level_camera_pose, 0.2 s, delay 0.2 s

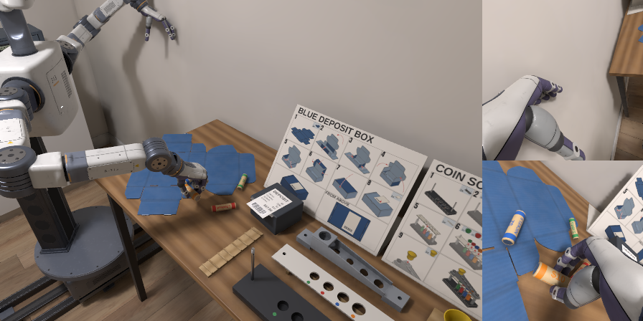R -153 714 830, 0 100 0, 79 0 62, 19, tips 15 25 124, 24 59 125, 7 60 125, -10 42 56, -22 42 51. L -372 460 1604, 6 99 -12, -100 6 3, 96, tips 15 12 123, 21 -106 124, 4 -106 125, -12 -107 122, -23 -98 105. Base. Camera 1553, 0 58 81, 100 0 0
R462678458500600500579500562019t500500500i500500500m500500500r500500500l500500500 L407615651506599488400506503096t500500500i500500500m500500500r500500500l500500500 B500500500

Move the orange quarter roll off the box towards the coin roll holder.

R462678458501600500579499562005t502520495i498490496m499491496 L410615657507599488400507497096r484492496l482476481
